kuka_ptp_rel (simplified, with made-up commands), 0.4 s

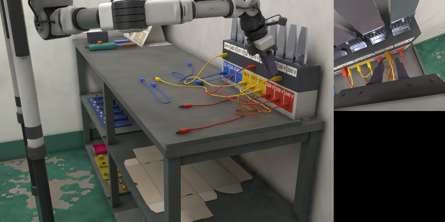R joints 71 98 -93 76 90 -64 19, 847 -355 152, 43 -10 -90, -21 -98 0, 32. Torso joints 620. Base. Camera 22 -1338 489, 39 85 -36, 91 -42 -1

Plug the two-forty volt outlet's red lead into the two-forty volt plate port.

PTP_REL {A1 5.79, A2 7.27, A3 -4.06, A4 15.21, A5 -7.11, A6 -4.51, A7 40.70}
